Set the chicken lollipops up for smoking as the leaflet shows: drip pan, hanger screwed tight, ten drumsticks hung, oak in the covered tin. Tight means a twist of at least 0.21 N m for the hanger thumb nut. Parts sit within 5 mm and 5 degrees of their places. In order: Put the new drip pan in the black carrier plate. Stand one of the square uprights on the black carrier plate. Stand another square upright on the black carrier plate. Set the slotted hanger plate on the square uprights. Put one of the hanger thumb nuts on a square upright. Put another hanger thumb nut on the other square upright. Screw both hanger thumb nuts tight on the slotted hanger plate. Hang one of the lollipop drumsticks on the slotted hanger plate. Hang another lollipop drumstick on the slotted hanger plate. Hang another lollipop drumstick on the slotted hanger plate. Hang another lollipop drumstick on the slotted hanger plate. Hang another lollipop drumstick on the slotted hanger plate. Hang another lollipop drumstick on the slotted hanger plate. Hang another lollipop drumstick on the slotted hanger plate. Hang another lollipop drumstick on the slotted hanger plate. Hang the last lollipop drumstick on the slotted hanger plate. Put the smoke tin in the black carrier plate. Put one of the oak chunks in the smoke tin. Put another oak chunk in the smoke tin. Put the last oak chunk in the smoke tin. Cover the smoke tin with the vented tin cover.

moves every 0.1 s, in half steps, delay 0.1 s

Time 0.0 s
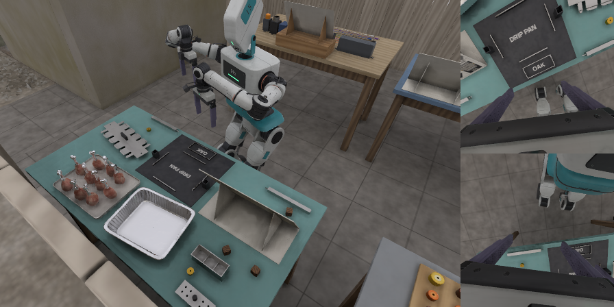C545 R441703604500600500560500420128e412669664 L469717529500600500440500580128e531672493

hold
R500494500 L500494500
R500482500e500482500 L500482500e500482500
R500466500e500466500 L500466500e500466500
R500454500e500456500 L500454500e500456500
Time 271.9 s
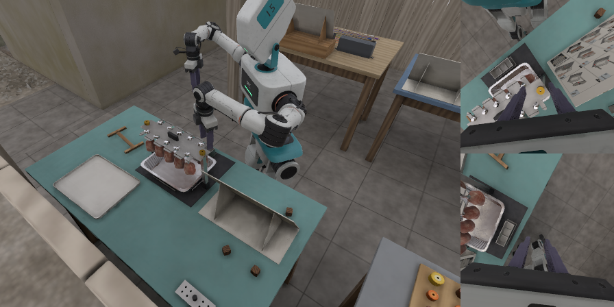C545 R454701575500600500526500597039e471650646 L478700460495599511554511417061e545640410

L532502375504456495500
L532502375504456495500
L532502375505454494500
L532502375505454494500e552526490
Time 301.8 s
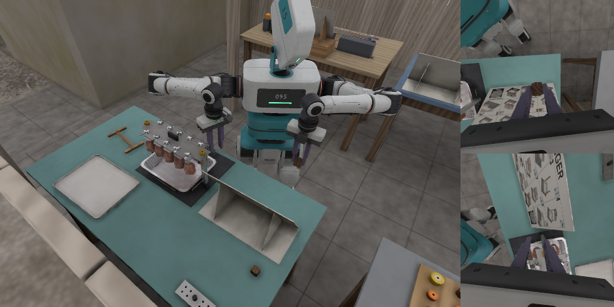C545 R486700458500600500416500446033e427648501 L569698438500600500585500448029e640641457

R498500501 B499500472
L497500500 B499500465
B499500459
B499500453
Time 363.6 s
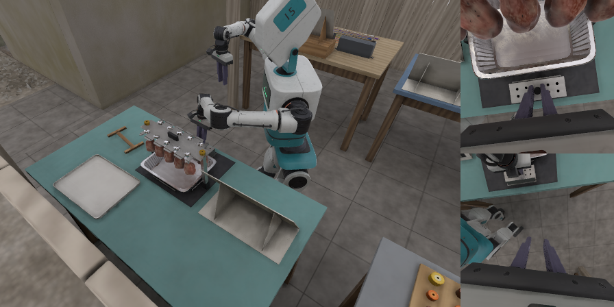C545 R489700590500600500437501578033e526649654 L459758525487598482419500558029e492669470

hold
hold
L501492502
L503474505
L506446505
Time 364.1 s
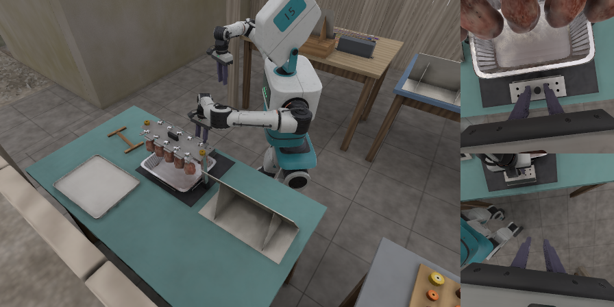C545 R489700590500600500437501578033e526649654 L459757526487598482419500558034e492668470

L505414504
L502396503
L501390502
L500404500
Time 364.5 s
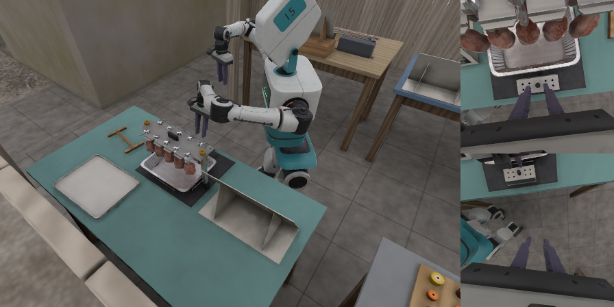C545 R489700590500600500437501578033e526649654 L460734527487598482419499558034e493656468

L500430500
L500460500
hold
L500498500
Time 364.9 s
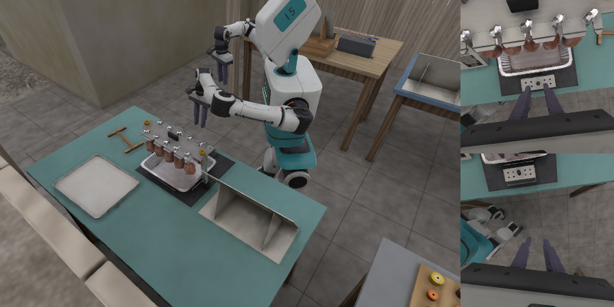C545 R489700590500600500437501578033e526649654 L460724527487598482419499558034e494651468

hold
hold
hold
hold
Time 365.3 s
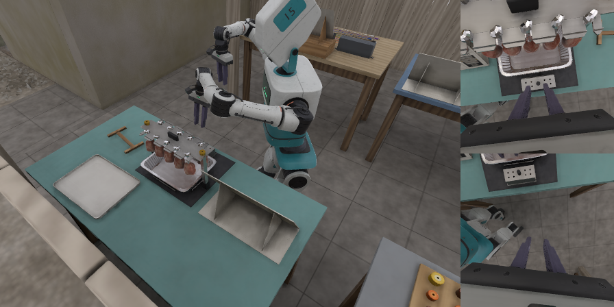C545 R489700590500600500437500578033e526649654 L460724527487598482419500558034e494651468

hold
hold
hold
hold
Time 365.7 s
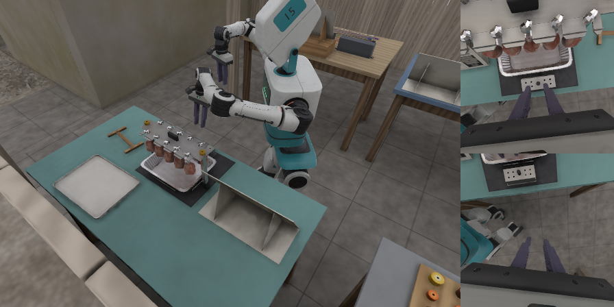C545 R489700590500600500437500578033e526649654 L460724527487598482419500558034e494651468

done
